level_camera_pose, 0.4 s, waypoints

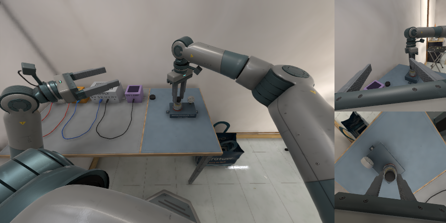R 62 410 486, 0 100 0, -76 0 -65, 44. L -243 238 424, 75 7 66, 66 0 -75, 128. Camera 526, 0 73 68, 100 0 0
R516602371500600500424500435044 L439559356575507566566500425128

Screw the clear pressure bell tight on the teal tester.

R516602371500600500424500435023
